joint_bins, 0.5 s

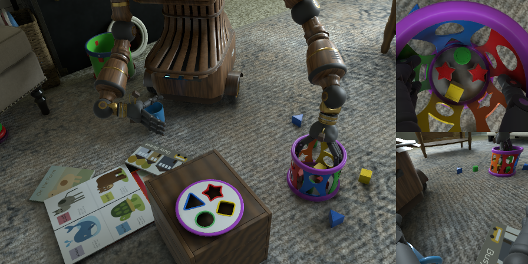R joints 7 -3 59 66 -102 -29, 360 -1 181, -36 90 -24, 93 37 0, 126, tips 0 -99 128, 23 99 131, 0 99 131, -23 99 131. L joints -5 43 63 67 -46 44, 448 580 118, 41 -11 -91, -25 -97 0, 126, tips 0 68 145, 23 -69 145, 0 -80 143, -23 -75 145. Torso joints 238. Camera 1370 489 1070, -70 -25 -67, -27 96 -8

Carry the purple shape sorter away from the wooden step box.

128 128 128 128 128 128 255 128 128 128 128 128 128 128 128 128 128 128 128 119 137 145 129 126 143 254 128 130 128 128 127 128 128 126 128 128 128 127 128
